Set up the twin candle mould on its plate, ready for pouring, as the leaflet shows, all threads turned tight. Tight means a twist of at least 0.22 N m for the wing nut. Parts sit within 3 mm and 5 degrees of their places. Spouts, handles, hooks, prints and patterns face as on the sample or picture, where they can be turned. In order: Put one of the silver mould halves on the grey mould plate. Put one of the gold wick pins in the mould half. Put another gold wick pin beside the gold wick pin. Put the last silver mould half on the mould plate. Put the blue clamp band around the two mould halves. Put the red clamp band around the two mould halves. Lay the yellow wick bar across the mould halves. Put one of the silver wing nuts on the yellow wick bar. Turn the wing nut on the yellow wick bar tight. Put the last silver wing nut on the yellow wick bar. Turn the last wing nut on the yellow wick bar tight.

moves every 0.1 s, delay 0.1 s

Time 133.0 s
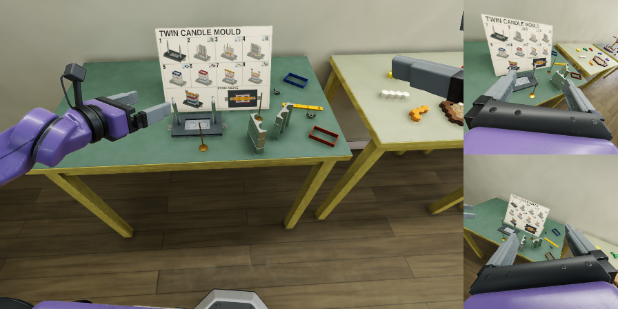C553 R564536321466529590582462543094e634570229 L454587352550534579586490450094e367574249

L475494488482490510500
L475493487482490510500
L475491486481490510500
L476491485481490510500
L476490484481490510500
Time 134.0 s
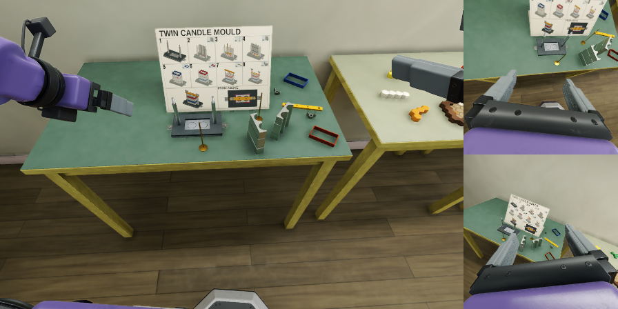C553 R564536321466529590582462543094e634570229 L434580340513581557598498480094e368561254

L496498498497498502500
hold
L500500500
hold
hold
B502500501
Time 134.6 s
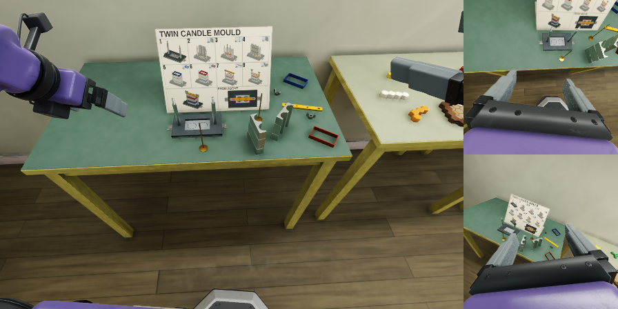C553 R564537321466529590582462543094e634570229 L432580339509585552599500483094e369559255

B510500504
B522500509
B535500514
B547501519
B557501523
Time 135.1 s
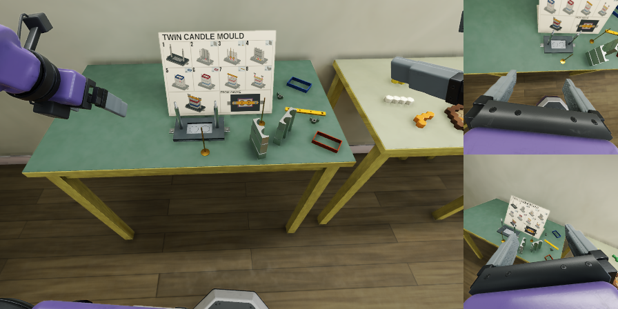C553 R564536321466528590582462543094e634570230 L432579339509585553599500483094e369559257

R499501504 L499501503 B564502525
B568502526
B570502527
B570502526
B568501525
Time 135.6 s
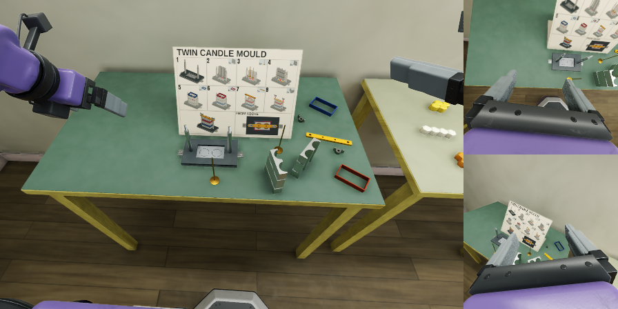C553 R564537321466529590582462543094e634570229 L432579339509585552599500483094e369559255

B562501524
B554501521
B544501519
R500498495 B533501513
L500499496 B520500507
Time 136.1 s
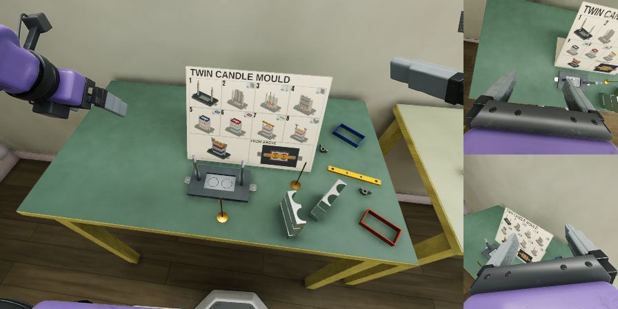C553 R564537321466529589582462543094e634570230 L432580338509585552599500483094e369559255

hold
hold
hold
hold
hold
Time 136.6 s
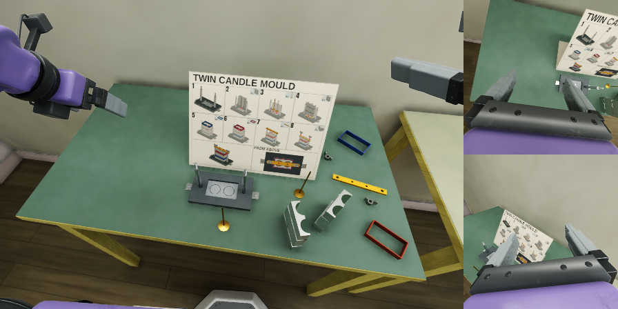C553 R564537321466529590582462543094e634570229 L432580339509585552599500483094e369559256

hold
hold
hold
R502506499498500500500
R505515500494501499500
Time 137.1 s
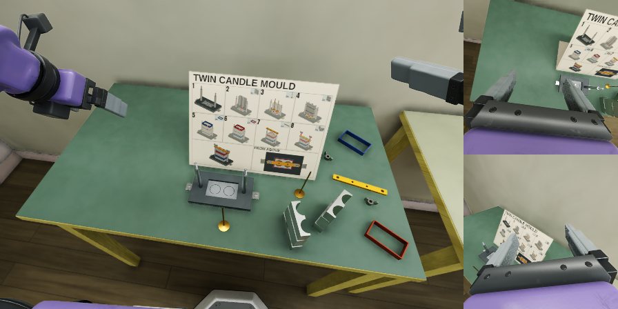C553 R564537321466529590582462543094e634570229 L432580339509585552599500483094e369559255

R510530502489501498500
R514541503484502497500
R517550502481502496500
R517553502480502495500
R516554500480502495500
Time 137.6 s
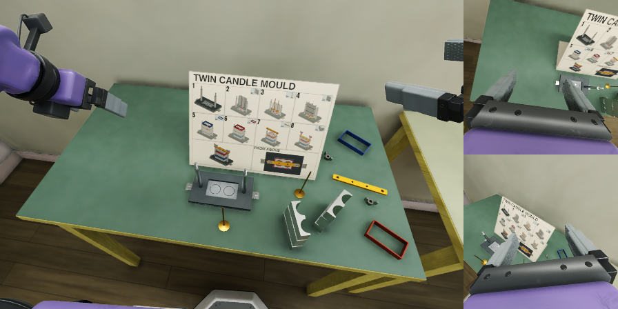C553 R568549322469544584582467547094e634572227 L432580339509585552599500483094e369559255

R513554499479501495500
R509555497479501494500
R505555495479500494500
R501556492479500493500
R499556490479500493500
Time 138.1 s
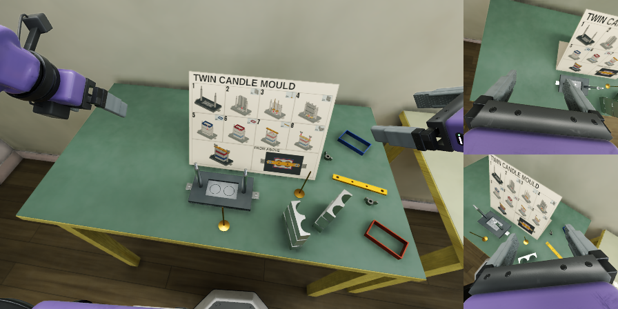C553 R573572322474569568580476554094e634573227 L432580339509585552599500483094e369559255

R497556488479500492500
R495555487479499492500
R495555487479498492500
R495554487479498492500
R496554488479498492500
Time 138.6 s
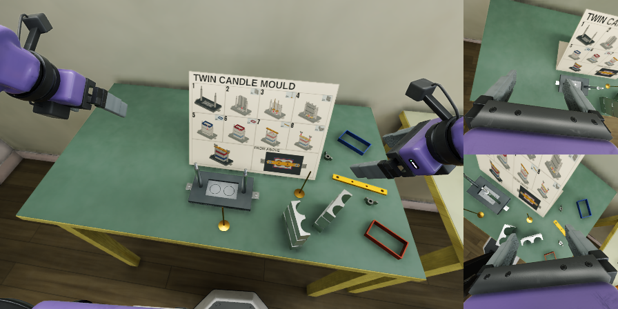C553 R572595317482588544578485561094e634571232 L432580339509585552599500483094e369559255

R496554487479497491500
R496553487480497491500
R496550488481496491500
R496543489483497492500
R497535491486497493500e494500528
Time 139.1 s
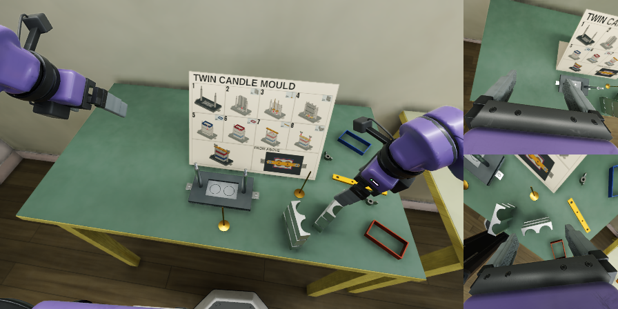C553 R570618312493599515574495567094e633568244 L432580339509585552599500483094e369559255

R498525493490498495500
R499516496494498497500
R500508498
hold
hold
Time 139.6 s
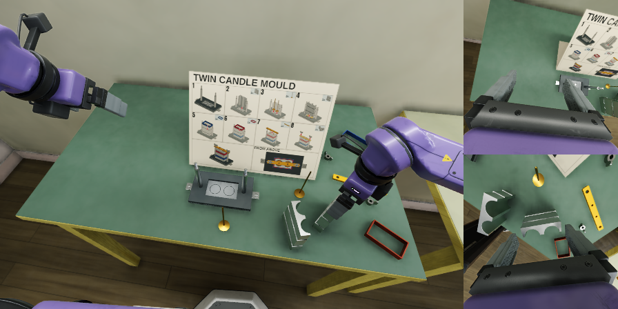C553 R569629309500600500571500570094e631567253 L432580339509585552599500483094e369559255

hold
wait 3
R500504501
R500509502
R500515502
R500518501500501500500
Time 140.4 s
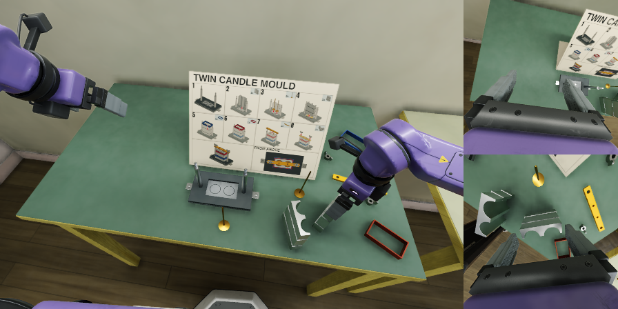C553 R569631309500600500571500570094e631568253 L432580339509585552599500483094e369559255

R500519501
R500518500
R500514500
R500510500
hold
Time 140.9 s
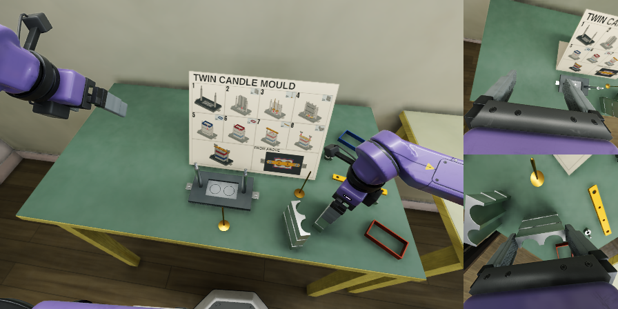C553 R569638310500600500572500570094e631569254 L432580339509585552599500483094e369559255

hold
hold
R500500500500500500460
R500500500500500500460
R500500500500500500460
R500500500500500500490
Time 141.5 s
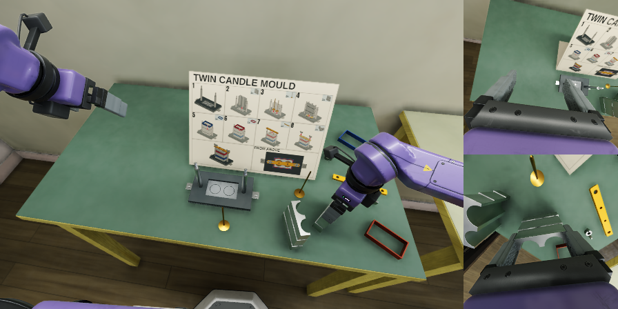C553 R569639310500600500572500570087e631569254 L432580339509585552599500483094e369559255

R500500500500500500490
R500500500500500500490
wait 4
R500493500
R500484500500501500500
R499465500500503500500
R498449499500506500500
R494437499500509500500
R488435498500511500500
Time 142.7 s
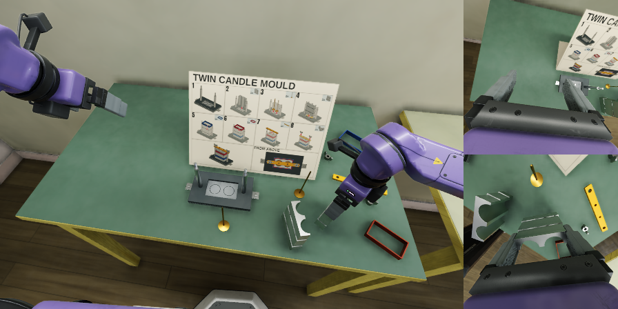C553 R569633309500600500573500568088e631567253 L432580339509585552599500483094e369559255

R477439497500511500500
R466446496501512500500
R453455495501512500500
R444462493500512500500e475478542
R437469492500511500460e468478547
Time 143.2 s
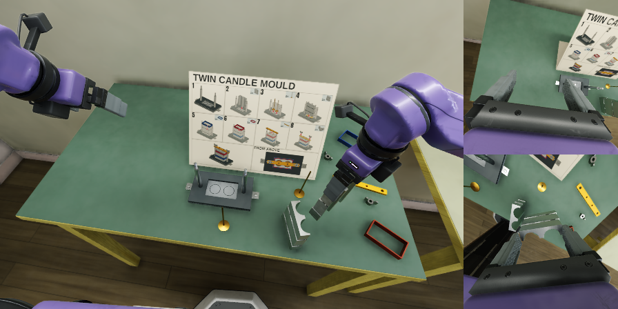C553 R559606308500600501584500554078e627558260 L432580339509585552599500483094e369559255

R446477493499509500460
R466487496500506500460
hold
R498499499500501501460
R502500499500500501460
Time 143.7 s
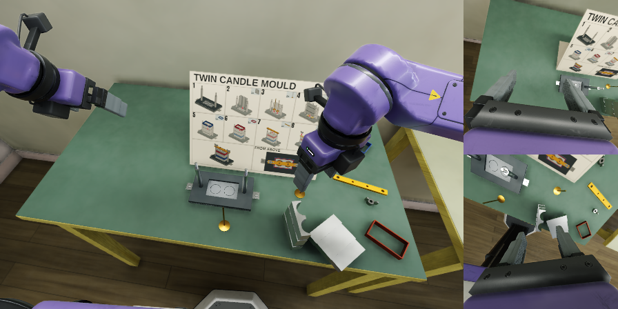C553 R541597306501600500590499544045e618551274 L432580339509585552599500483094e370559255

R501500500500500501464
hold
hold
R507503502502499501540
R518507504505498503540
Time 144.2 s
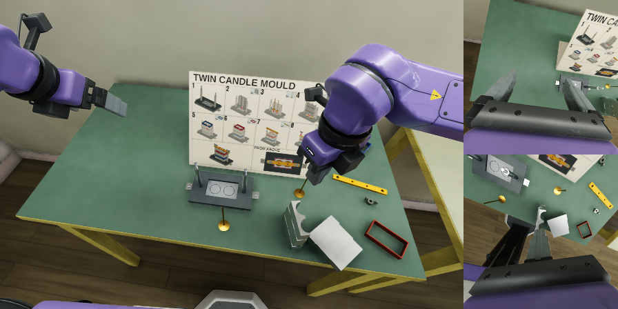C553 R540597306500600500590500544000e618551273 L432580339509585552599500483094e369559255

R534514509509496506540
R547519512513494508540
R556523515516492510540
R559524516517492511521
R558525515517492511500
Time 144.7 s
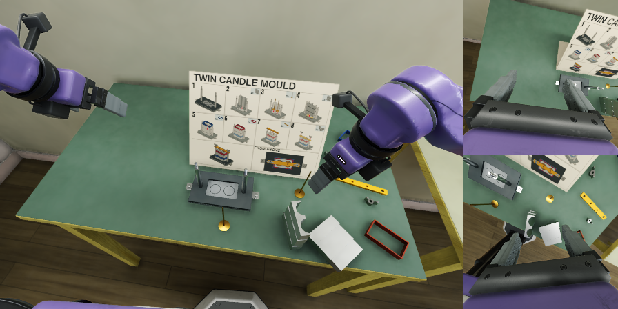C553 R554603310491599513587501550083e629560257 L432580339509585552599500483094e369559255

R556526513516493511500
R552528508517493512500
R547532502517494513500
R540536493518495513500
R533540486518497513500
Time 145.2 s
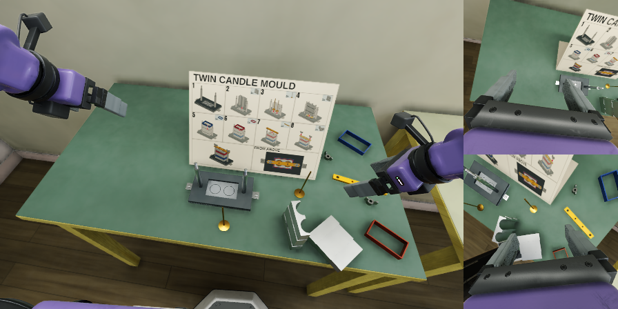C553 R577614315471589534580503560094e634575224 L432580339509585552599500483094e369559255

R525543478518498513500e472521427
R517544473519498514500
R510542467519499514500
R503538463519501514500
R496533458519502514500e448514444
